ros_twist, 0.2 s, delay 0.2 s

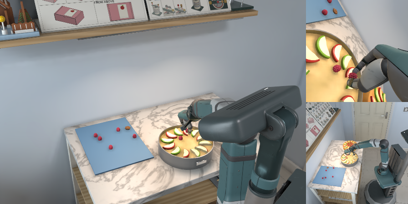R 469 -310 99, -2 -29 -96, 95 -31 8, 6, tips 15 30 124, 16 59 125, 7 43 72. Base. Camera -200 635 894, 59 -63 -50, -72 -69 1

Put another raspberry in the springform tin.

twist: {linear: {x: 0.004, y: 0.000, z: -0.062}, angular: {x: -0.18, y: -0.07, z: 0.14}}
gripper: {position: 0.002}
thumb: {thumb_x: 0.000, thumb_y: 0.000, thumb_z: 0.000}
index: {index_x: 0.000, index_y: 0.000, index_z: 0.000}
middle: {middle_x: 0.000, middle_y: 0.000, middle_z: 0.000}
cmd_vel: {linear: {x: 0.000, y: 0.000}, angular: {z: 0.00}}
